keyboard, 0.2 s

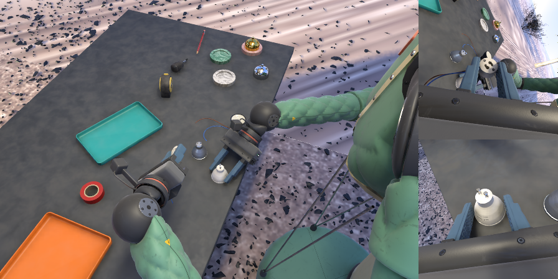R 36 800 537, -62 51 -60, -70 0 72, 49. L -76 611 463, 25 29 92, 72 -70 3, 27. Camera 816, 0 77 64, 100 0 0

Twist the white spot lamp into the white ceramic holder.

R> r9 x10 L> a1 r10 w9 l8 x27
